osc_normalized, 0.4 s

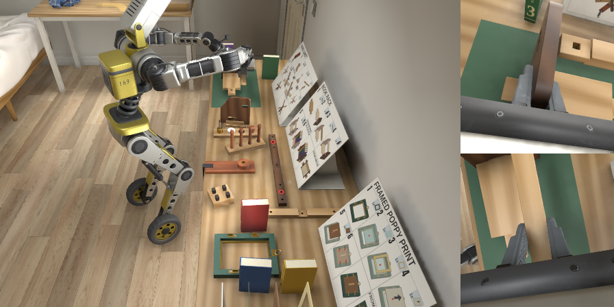R 571 -76 130, 27 45 -85, 85 -52 0, 27. L 621 96 111, 60 -37 -71, -52 -85 0, 14. Base. Camera -423 -1538 1068, 40 65 -65, 85 -53 0

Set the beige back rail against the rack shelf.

[0.037, 0.045, -0.010, 0.003, -0.017, 0.000, 0.73, 0.000, 0.000, 0.000, 0.000, 0.000, 0.000, 1.00, 0.000, 0.000, 0.000]
